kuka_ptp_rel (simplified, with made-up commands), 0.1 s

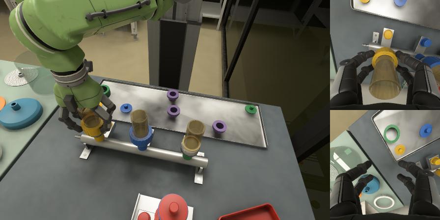R joints 12 -25 69 68 120 148 48, 444 -276 147, 0 0 -100, 50 86 0, 60, tips 19 -37 146, 18 38 146, -18 38 146, -18 -38 146. L joints -31 58 -2 37 142 114 92, 607 -113 136, 0 0 -100, -16 99 0, 46, tips 19 31 147, 18 -31 147, -18 -30 147, -18 30 147. Torso joints 836. Base. Camera 846 106 518, -64 -9 -76, -18 98 4

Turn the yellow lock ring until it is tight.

R: PTP_REL {A1 -0.01, A2 -0.05, A3 0.03, A4 0.04, A5 -0.01, A6 0.01, A7 0.00}
R: GRIP(59.5)
L: PTP_REL {A1 0.00, A2 -0.40, A3 0.90, A4 -0.54, A5 0.09, A6 -0.14, A7 -12.01}
L: GRIP(28.7)
L: SET_thumb({thumb_x 0.3, thumb_y -4.5, thumb_z -1.2})
L: SET_index({index_x 0.0, index_y 5.7, index_z -2.1})
L: SET_middle({middle_x 0.0, middle_y 5.9, middle_z -2.1})
L: SET_ring({ring_x 0.0, ring_y -6.1, ring_z -2.0})
